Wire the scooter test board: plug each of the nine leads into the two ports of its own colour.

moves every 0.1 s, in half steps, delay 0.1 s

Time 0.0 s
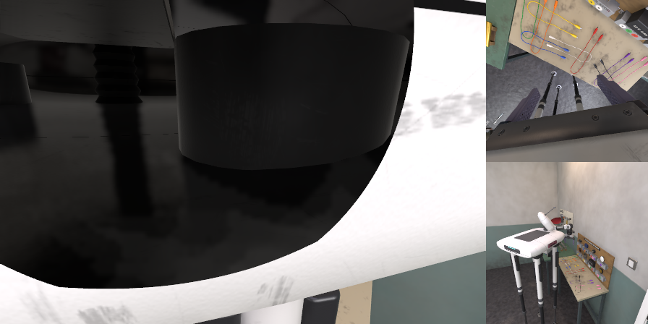C517 R469547430500600500597500523110e385516415

hold
B499501497
B495505488
B490511477
B485516465
B482521455
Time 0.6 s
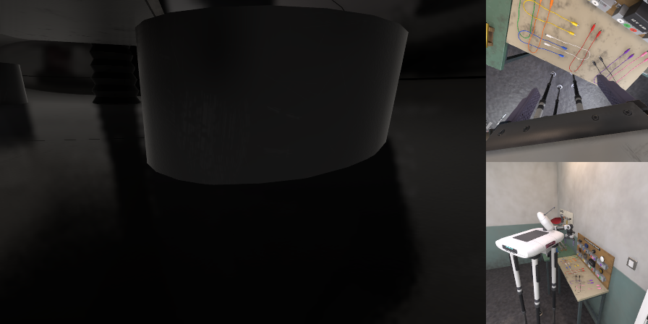C517 R474547425500600500599500516110e389516415

B478525446
B475528438
B473531432
B472534428
B471535426
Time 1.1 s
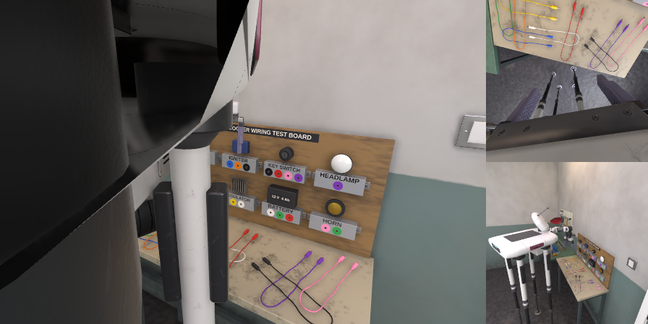C517 R488547403499600500600501493110e403516413

B471535425
B471534426
B472532430
B474530435
B477527442
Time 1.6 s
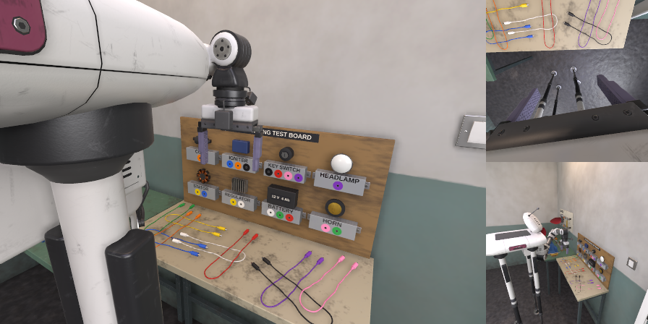C517 R496547377500600501595501468110e415516409

B480523450
B484518459
B488513469
B492508481
hold
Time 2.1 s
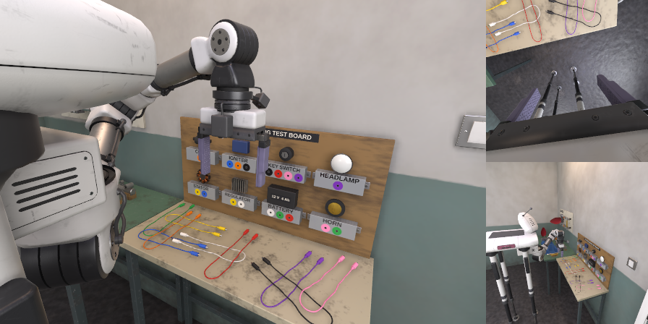C517 R498547359500600501588500453110e424516403

hold
hold
hold
hold
hold
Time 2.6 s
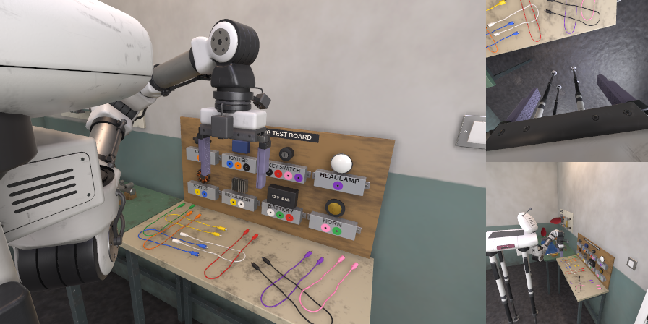C517 R498547359500600500588500453110e424516403

R501502498498498499500
R504504493494494499500
R506508485489490498500
R509510477484484500500e493502500
R513512470478478499500e489502498
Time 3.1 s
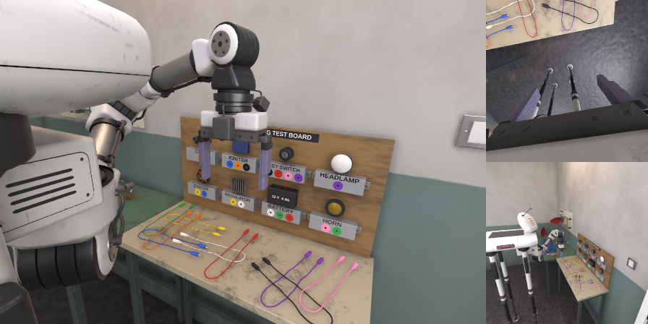C517 R499548357501600495591497458110e424517403

R517514463470470499500e486506501
R520512458463464499500e485510503
R526508455458456501500e481510501
R531504451452450502500e479512500
R538496451448442506500e478514501
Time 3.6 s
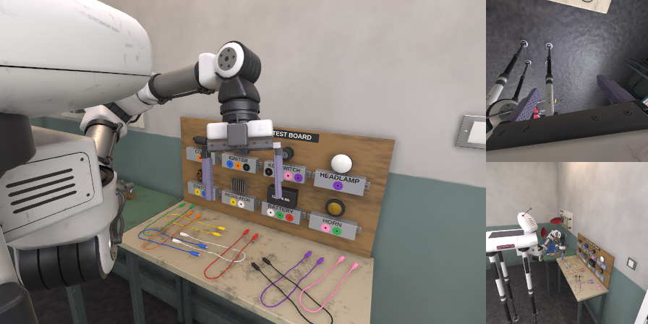C517 R505551344509591460599489499110e419519403

R545486455440436511500e478514501
R554478462435430515500e475514499
R561470475430426521500e472516500
R570462492423422524500
R577458515418418529500
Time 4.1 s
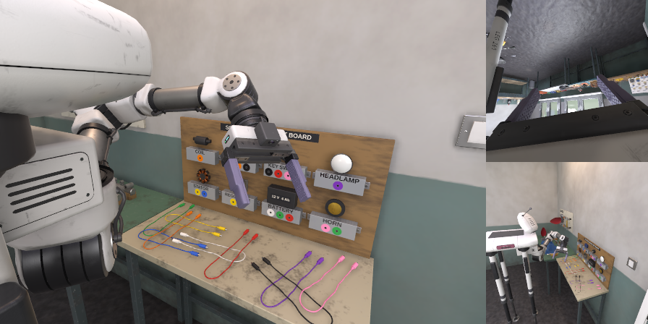C517 R520545335536558427577525558110e413522403

R580460542413416535500
R580466570407414536500
R578476597403414538500
R569490624399414538500
R556510646397414537500
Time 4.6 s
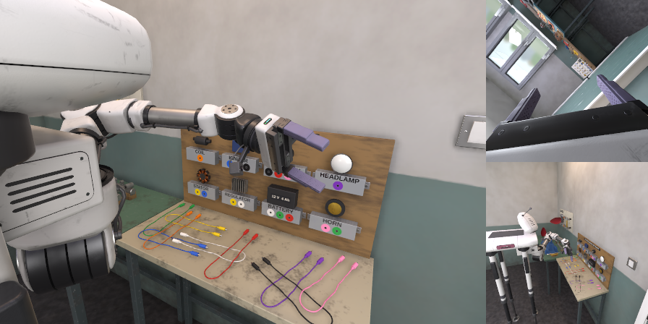C517 R539537352575520437515587546110e406526402

R538534661396414534500
R515558669397414530500
R490578671399414526500
R468596665402416524500e470518487
R447612650406418522500e470508485
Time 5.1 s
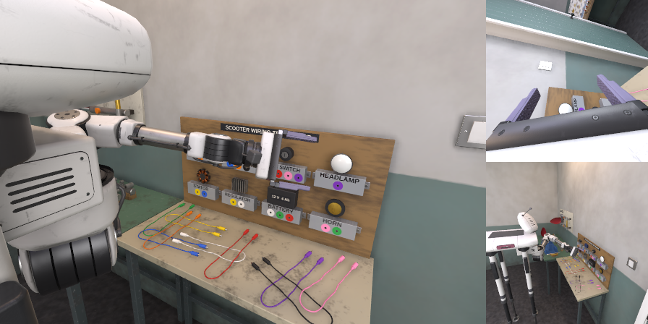C517 R544554399599516503489580441110e395533399

R427620633413418518500e471512486
R411624612421420516500e473512487
R401624590431424515500e478508487
R395618568438428515500e482508487
R396608548446432513500e481510489
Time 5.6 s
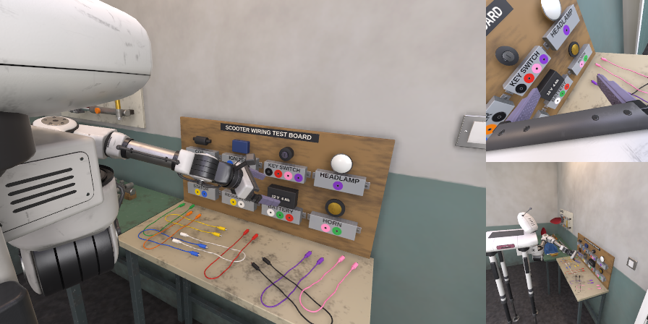C517 R520587428574549546539523411110e388537395

R400596532453438512500e484508491
R407584517461444512500e491502492
R417570507469454510500e489504491
R432554502476462509500e490502494
R447542499482470508500e495502497
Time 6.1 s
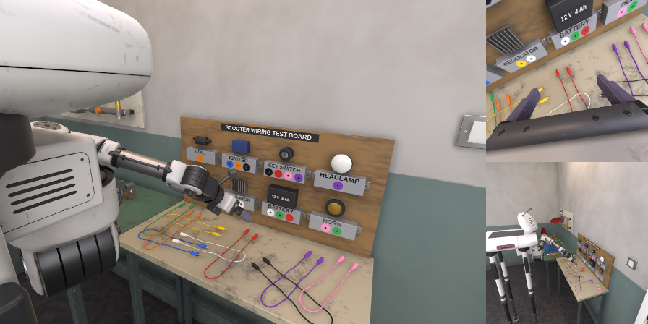C517 R497608432544572554576501435110e384539392

R464528498487480506500
R479516497494488503500
R491506499
R499502502499500502500
R502500501
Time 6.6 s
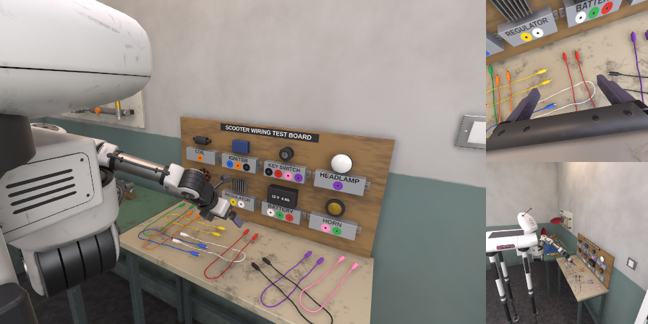C517 R491612432536576553583500444110e383540392

hold
R502500501500500500460
R510506515498498499460
R520516530497498501460
R532526549496496502500e545516538
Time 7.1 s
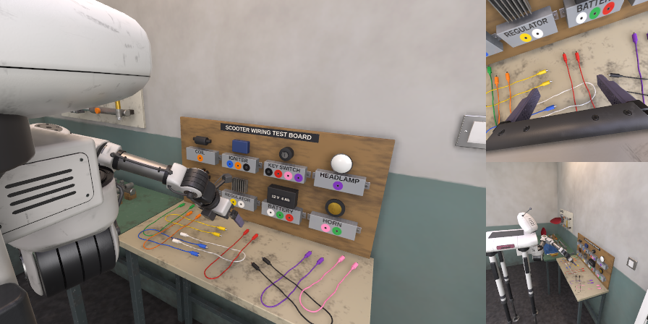C517 R493613434536577553583499444110e385540393

R542534562495494501460e559520546
R547544569494492503460e562528548
R545550570494492503460e564536545
R538556562496494502460e558536536
R531558550496496502460
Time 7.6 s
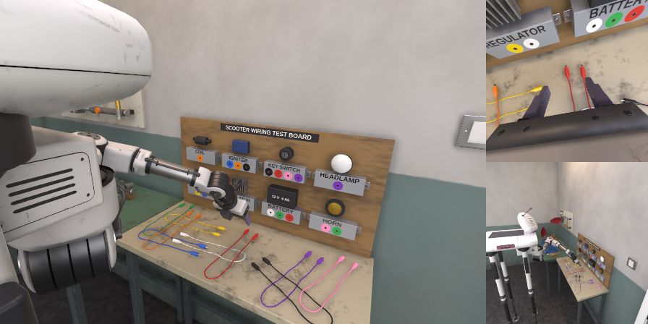C517 R505627453530581550586499449053e403549407

R519546534497498501473
R509532519
R505518507
R502508504
hold
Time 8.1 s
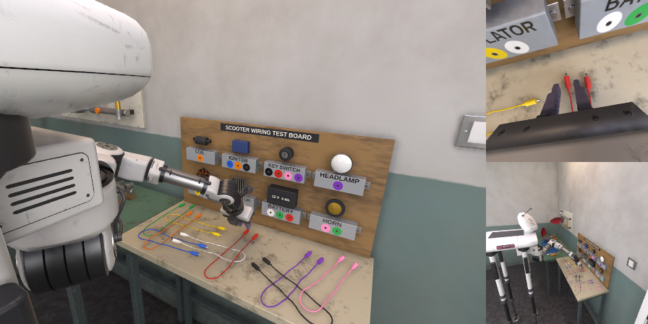C517 R508635458529582549587499450026e407555409

hold
hold
R501510505502500501500
R505522512
R506532513
R506534510500502500500e513518505
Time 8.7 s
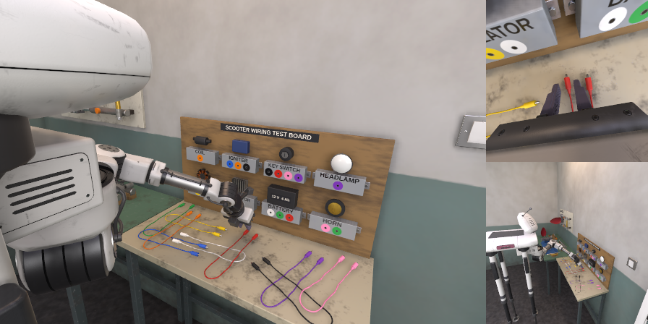C517 R509638459529582550587500450026e409558410

R503528506
R501518503
R502510501
hold
hold
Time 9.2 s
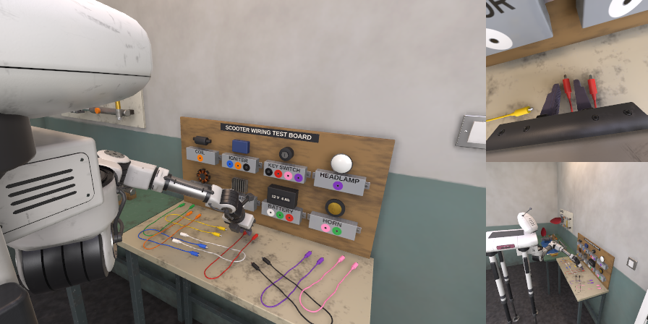C517 R510644461529582550586500449026e410561411

R500500500500500500474
hold
hold
hold
hold
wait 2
